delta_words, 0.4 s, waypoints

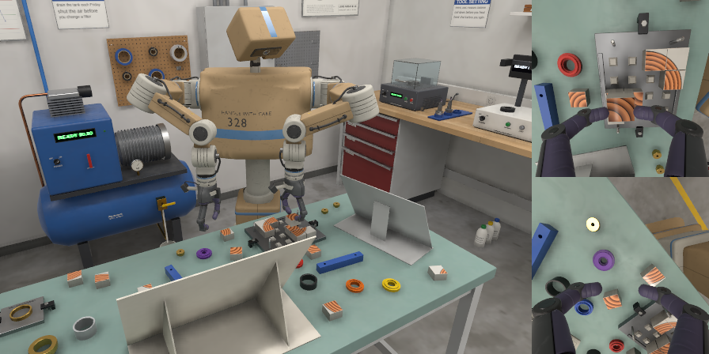R -184 632 1028, 1 100 0, 30 -1 96, 47, tips 0 -32 131, 0 32 131. L 83 633 1067, 0 100 0, -48 0 88, 31, tips 0 25 130, 0 -23 131. Base. Camera 728, -1 41 91, 100 1 0

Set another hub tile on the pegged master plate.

R left 1 close 1t500500500i500500500 L left 53 up 1 away 46 tipaway 0 close 14t500494497i500511495 B500500500
